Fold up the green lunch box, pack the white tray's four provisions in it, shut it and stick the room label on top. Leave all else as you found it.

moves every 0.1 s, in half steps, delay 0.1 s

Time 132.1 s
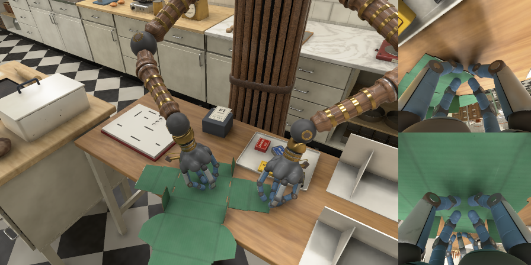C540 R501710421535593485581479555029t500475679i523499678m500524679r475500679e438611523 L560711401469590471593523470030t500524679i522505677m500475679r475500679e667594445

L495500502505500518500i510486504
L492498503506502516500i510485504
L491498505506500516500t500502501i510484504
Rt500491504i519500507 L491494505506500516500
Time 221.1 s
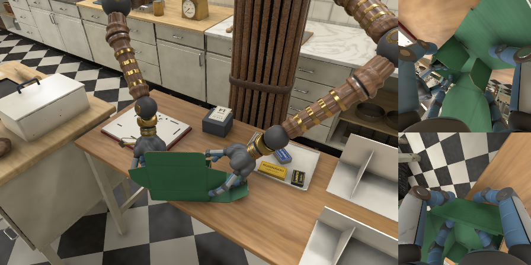C540 R448705424501591459576525559056t500459677i538500676m493535675r461500676e420570525 L507698421428569505568572490144t500578678i585500679m500415679r415500678e635580431

R501512507t500502499i498500499m506499500r502500499e493538521
R501512507t500498501i502500501m506503502r498500501e493534521
R501508507t500502500i498500500m506499500r502500500e494536524 Lr500499501
R501508507t500498501i502500501m506504501r498500501e495532520
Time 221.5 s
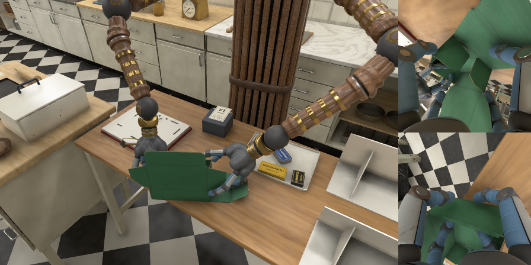C540 R448706425501591459577525559056t500459677i538500676m494535675r461500676e418575528 L507698421428569505569572490145t500579678i585500679m500415679r415500678e635580431

R502508505t500502499i498500499m506499499r502500499
R504508506t500498500i502500500m505503500r498500500
R506508507t500502499i498500499m505499500r502500499 Lr501500500
R506508507t500498501i502500501m505503502r498500501
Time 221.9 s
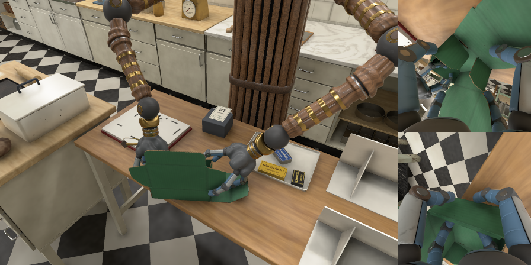C540 R449707426501591459577526559055t500459676i538500675m495534675r462500675e418578530 L508698421428569505569572490145t500579678i585500679m500415679r414499679e635579431

R506508507t500502499i498500499m504499500r502500499
R506506505i497500499m504499499r503500499
Rt500501500i499500500m503500500r501500500
Rt500501500i499500500m503499500r502500500 Li500499501r500501500
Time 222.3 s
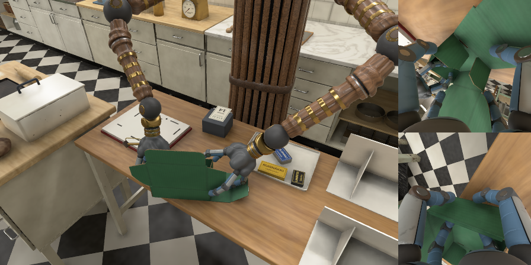C540 R450708426501591459577526559054t500460676i537500675m497534675r462500675e418579531 L508698421429570505569572490146t500580678i586501678m500415679r415499679e635579431

R501504503i499500500m503499500
Rt500506500i493500499m503494499r507500499 Lr499501500
Rt500506500
Rt500506499i494500499m503494498r506500499
Rt500505499i495500499m503492498r505500499 Li498499500
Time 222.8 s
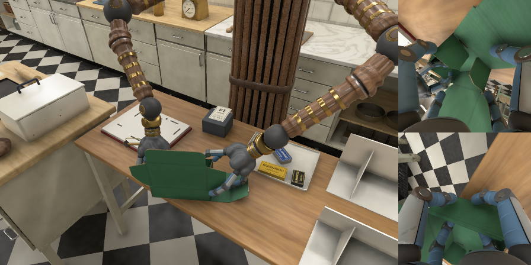C540 R450708426501591459577526559048t500465676i532500675m497532675r468500675e418579531 L508698421429570505569571490146t500580678i587500679m500415679r414501679e634578431

Rt500504499i495500499m503492498r505500499 Lr500499499
Rt500503500m503492498
Rt500502500
Rt500503500i497500500m503491497r503500500
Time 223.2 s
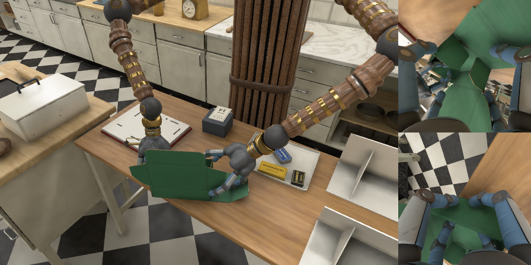C540 R451708427501591458576526559040t500470675i526500673m497530676r473500674e418579531 L508698421429570505569571490146t500580678i586500679m500415679r414500678e634579431

Rt500503500r503500500
Rt500503500i497500500m503491497r504500500
Rt500502500i497500500m503491497r504500499 Lr500500501
hold
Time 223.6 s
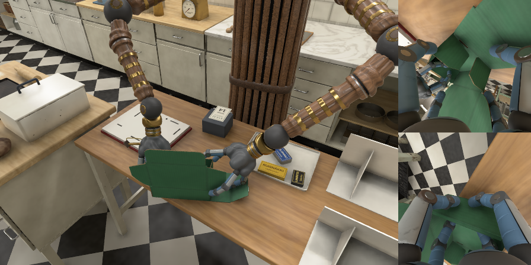C540 R451708427501591458576527559035t500473675i524499674m496528676r475500674e418579531 L508698421429570505569571490146t500580678i586500679m500415679r414500678e634579431

Ri497501499
hold
hold
Rm504491497
hold
Li498499499
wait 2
R494502499501500498500t500508496i489501494m505483491r512499494e500510504
R494502499502498490500t500513493i481501489m505475486r519499489e496518514
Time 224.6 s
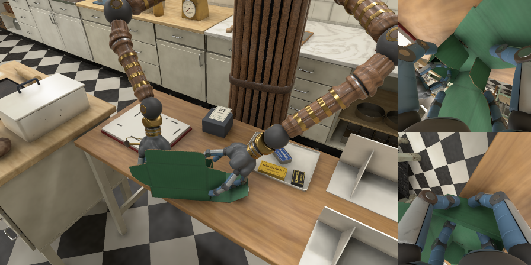C540 R451708427501591458576527559034t500474675i524499674m496527676r475500674e417579531 L508698421429570505569571490146t500580678i586500678m500415679r414500679e634579431

R492502499506496483500i481501489r519499489e495524520 Li498498501
R492500499506494476500m505480488e496534524
R495498498507492475500i486504491m505485491r514497492e499542526
R498496499505492474500m504489493r512497493 Lr501499500
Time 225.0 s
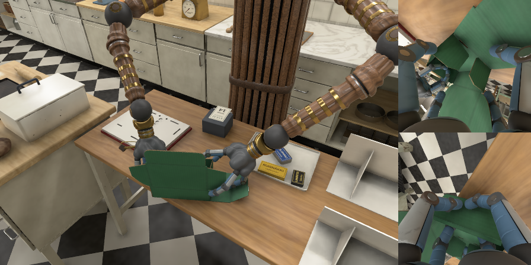C540 R450708426513591461577516562017t500480672i517497671m496517672r482501671e416584536 L508698421429570505569571490146t500580678i586500678m500415679r414500679e634578431

R501496498504494476500t500507497i486506492m503489495r513496494
R501496498504494477500r513495493
R503496499503496484500i485507492m503487493
Ri485508491r514493491
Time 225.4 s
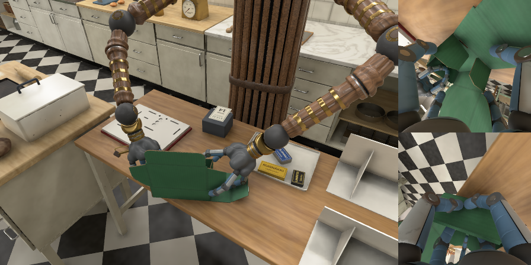C540 R450708426532589466574499567013t500483671i516496671m497516673r483503672e417593540 L508698421429570505569571490146t500580678i586500679m500415679r414500679e635578431

R506496501m504486491r515492491 Li497499501
Ri485509491r515491490 Lr500499499
hold
R506498501501500503500t500507497i485510491r515490490
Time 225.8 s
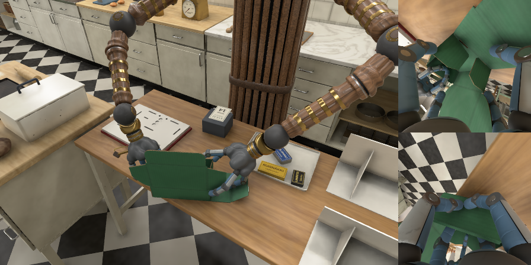C540 R450708427533588467574498567013t500482672i516495671m497515673r483502672e417595541 L508698421429570505569571490146t500580678i586500679m500415679r415500679e635579431

R507500499500504509500i485511490e501478483
R507500499501506513500r515489490
R507502499503508519500i485511490 Lr500500501
R506504501501508522500
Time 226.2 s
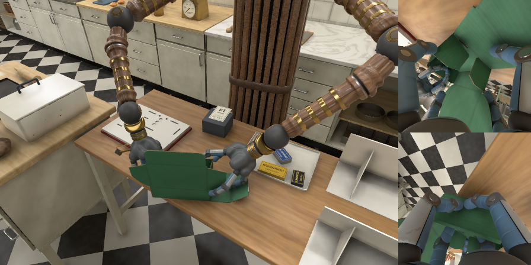C540 R450708426524591466576505564012t500483672i516496671m497515672r484502672e417589538 L508698421429570505569572490146t500580678i586500679m500415679r414500678e635579431

R506504501500508524500i485512490m503488492r514489490
R506506501502510525500r514488491e515486467
R506506501502510525500m503489493r513488491e515510481
R506508501501508522500m503490494r513488492
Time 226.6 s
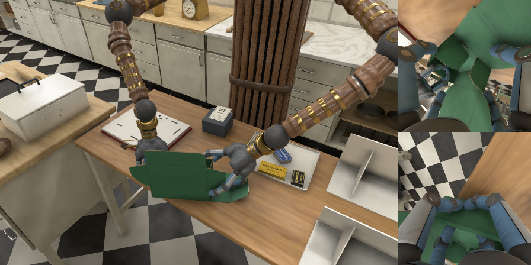C540 R450708426503594465578519559011t500483672i515496671m497513671r485500671e418581531 L508698421428570505569572490146t500580678i586500679m500415679r414500679e635579431

R504508502501506518500m503491495
R502508501501506513500r512488492
hold
R500508500t500508495i486512490m502492496r512487492
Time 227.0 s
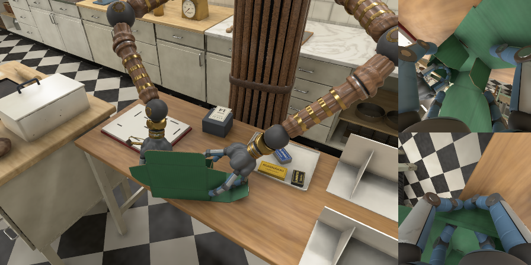C540 R450708426491593465578529556011t500482673i515496671m497513670r485501670e420582528 L508698421428570505569572490146t500580678i586500679m500415679r414500679e635579431

hold
Ri486510491m502493497r512489493
R500504500t500504498i493504496m501497498r506496497
R500500500t500499500i501500500m500500499r501500500
Rm500501500r499500500 Li497499500
R500500500
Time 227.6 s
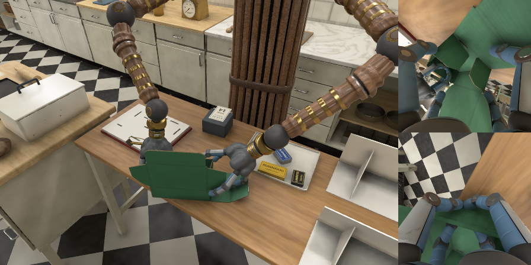C540 R450708426491593465578529556013t500481673i515496671m497514671r484501671e420582528 L508698421429570505569572490146t500580678i586500679m500415679r414500679e635579431

Rm501499500r500499500
Ri499501500
Rt500501500
Rr502499499
Rt500495503i506503504m503506504r494498504 Lt500547489i500499500m500498500r499500500
Rt500496503i504504504m504504504r495498504 L510520502t500551487i504499500m500494500r494500500
Rt500502499i495504498m504495498r504499499 L510514502i505499500r493499500
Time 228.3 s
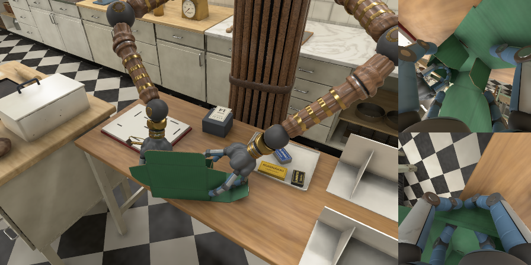C540 R450708426491593465578529556018t500479675i518497673m497517673r481501673e420582528 L508698421428570505569572490147t500580678i586500679m500414679r414500679e635579431

Rt500510495i485502492m502485492r514500493 L514500502i505498500r494499500
Rt500512493i483501489m501483489r517500490 L519484502499500506500i503498500r496498500
Rt500509494i483501488m502482488r516499490 L523472502499500508500i502500500
R502496501t500509495i483503489m503482488r515497490 L523464502499500508500t500525491i500501500r500499500
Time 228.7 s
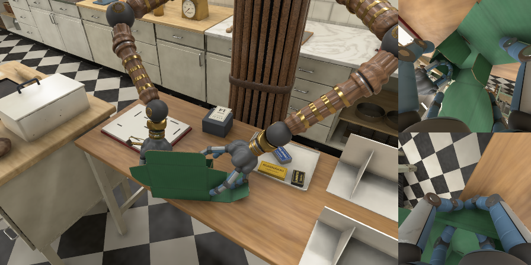C540 R450709426491593465578528556011t500484672i514498672m497514673r484503672e420582528 L509693421427568504568573490176t500605676i591499679m500409679r407500679e637576431

Rt500508496i485504491 L530454501498500504500t500514495r502500500
Rm504483489r515496491 L535440500498502499500t500477508i495501501m500504501r504500501
Rt500502499i493505496m505490494r507496496 L546436501497504492500t500463510i489501501m500511501r510501501
Rt500501499i494506497m505492495r506495497 L555442500494504484500t500460508i479500501m500521501r519501502
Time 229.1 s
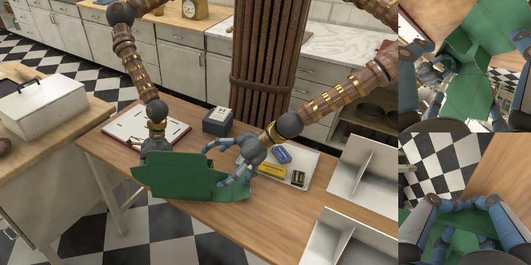C540 R450708426491593465578529556010t500484673i513497672m497514672r485503672e420582528 L516682420427568504567573489181t500611675i589500679m500411679r408499679e645568431

L557460499492504479500t500490502i498500499m500502499r503500499
Rt500503498i492507495m504490494r508495495 L557484499490504474500t500497500i499500499m500501499r503500499
R500500504t500506496i489507492m504487492r511495493 L545500498487512476500t500499499i498500499m500502499r504500498
R501498507t500504498i491508494m504490494r509495495 L527506499484524486500t500491499i489500499m500511499r510500499
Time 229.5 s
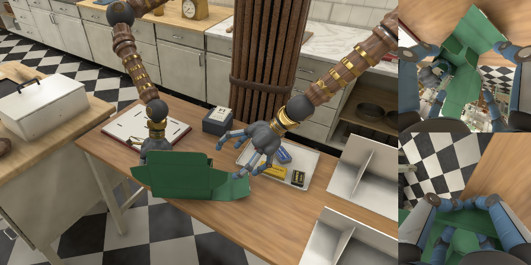C540 R450708426491593465578529556011t500483673i514497672m498514672r484502672e420581528 L529676420439579501578560481149t500588679i581500679m500420679r418500679e637540430

R505498513500504500500t500502499i494508496m505492495r506494496 L517514501483532494500t500487500i488500500m500511500r511500500e516524498
R509496519500508500500e499502502 L517516501482534496500t500486500i488500500m500512500r512500500e514534498
R510498526500510500500i494509496e497502507 L515516500482534496500i488500500m500512500r512500500
R509498535500510500500t500503498i493509496 L512518503482534496500t500494500i488500500m500512500r512500500
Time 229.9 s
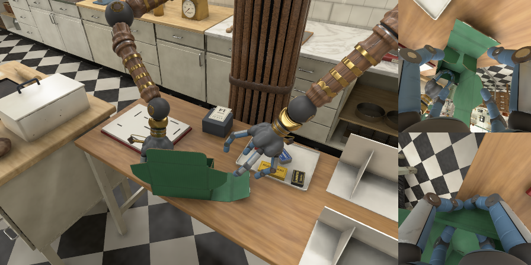C540 R451708429490593465580528554011t500483673i514497672m498514672r484502672e419581529 L533679420443582504574553459124t500575679i569500679m500431679r429500679e637539430

R507500538500512500500r507494496 L511520505483532494500t500492500i488500500m500512500r512500500
R509500539500512500500 L510518502483532494500t500488500i489500500m500512500r512500500
R510500537500512500500i493509496r507493496 L510518502482532496500t500488500i495500500m500505500r511500500
R510500535500512500500m506491495 L513520501484532497500t500488500i495500500m500505500r505500500
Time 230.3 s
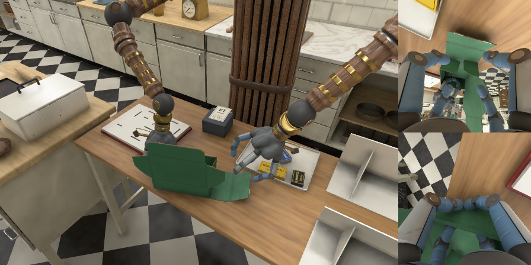C540 R453708437487593466584529545011t500483673i514497672m497514672r484502672e417583534 L536684420448585507560542432095t500562679i553500679m500447679r445500679e639544430

R509500533500512500500i493510496 L514520502484532497500t500498499i496500499m500504499r503500499
R509500528500510500500 L514518504482532496500t500491498i484500496m500516496r514500496
R508500521500506500500r507493496 L511516505484528497500t500497500i499500500m500501500r501500500e513534501
R504502515500504500500i494507497m504492495r506496497e502502496 L507512503488522497500m500497501e527548503
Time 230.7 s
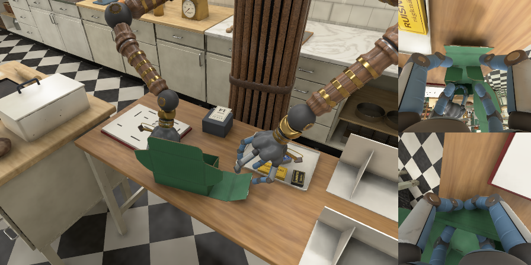C540 R455708444484593467588529538012t500483673i514498672m497514673r484502672e415585538 L538688420452587508541531414076t500552678i544500677m500457677r455500677e642549430

R502500510t500501499i497504498m503496497r503497498e505502494 L506506501492514499500t500500501i502500501m500497501r499500501e523538504
Rt500499500i501500500m501500500r500500499e505500494 Lt500499501i504500501m500496501r497500501
Rm500501500r499500500
Rt500498500i502501500m501502500r498500500 Lt500499500i503500501
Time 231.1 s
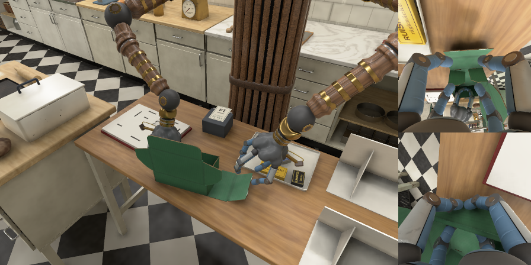C540 R455708445484593468588529537013t500482673i515497672m497515673r483502672e415585539 L540689420453588508534526410079t500551679i548500678m500452679r452500678e646555430

Rt500498500i502501500m501502500r498499500 Lm500499500r499500500
Rt500497500i504501500m501503500r497499500
Rt500486503i516502504m502516503r485498504
Rt500483505i518502505m503522505r483499505
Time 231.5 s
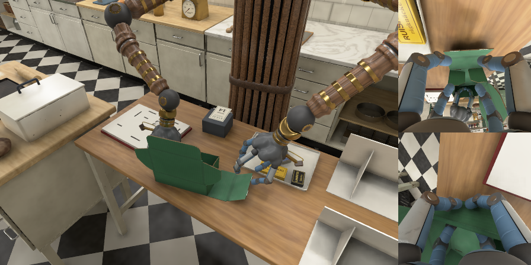C540 R455708445484593468588528537020t500479673i518497672m497518673r481502672e415585539 L539689420453588508534527410080t500550679i550500679m500450679r450500679e646554430

Rt500487504i515502505m503517505r486499505
Rt500494503i509501503r492499503
Rr496499502
Rt500499501
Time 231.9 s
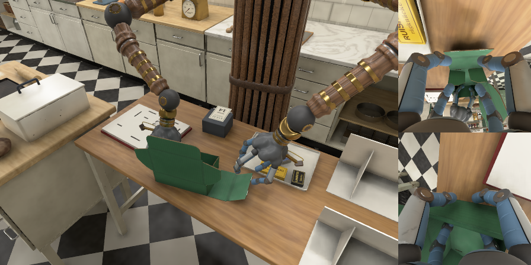C540 R455708445484593468588529537054t500463678i536500678m500537678r465500678e415585539 L539689420453588508534527410080t500550679i550500679m500450679r450500679e646554430

hold
hold
Ri501500501
hold
L500498504
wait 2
R501496503
R500478500504502495500
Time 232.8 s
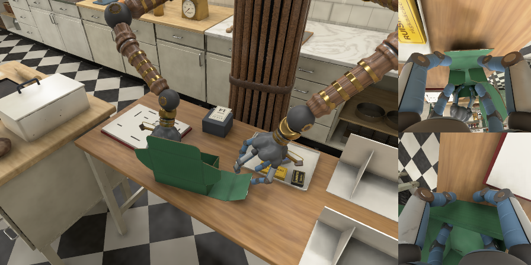C540 R455708445484593468588528537055t500463679i538500679m500537678r463500678e415585539 L539689420453588508534527410080t500550679i550500679m500450679r450500679e646554430

R499458497508502493500
R501442498509502489500
R505434498509500484500t500503500i497500500m500498501r502500501
R512430497511498481500t500505500i495500500m500496501r504500501
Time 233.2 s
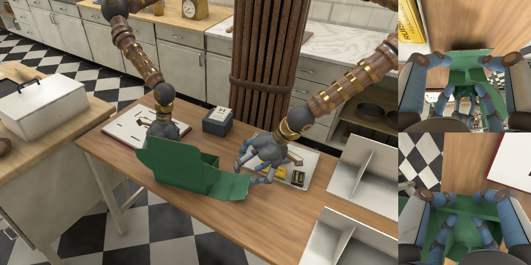C540 R455699445489596473590521537055t500463679i538500679m500537678r463500678e413579538 L539689420453588508534527410080t500550679i550500679m500450679r450500679e646554430

R525434494512496477500t500505500i494500500
R550454485510496474500t500505500i494500500m500494500r506500500
R572476477509496471500t500503499i495500498m500494498r506500498e516516474
R580496474509496471500t500509496i487500494m500486494r514500494e523532469
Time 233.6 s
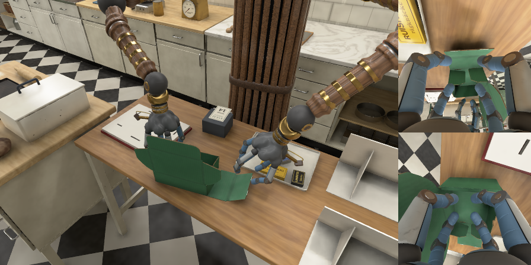C540 R464687442507598480591501541043t500469679i531500679m500532679r468500679e412571539 L539689420453588508534527410080t500550679i550500679m500450679r450500679e646554430

R572508477508496473500t500502500i497500499m500497499r503500499e525548474
R551534488505498480500t500504499i493500498m500493498r507500498e523550478
R527556494t500496502i506500503m500506503r494500503e523552482 L501502503
R511566500e522548486 L505520498500502500500e518548504
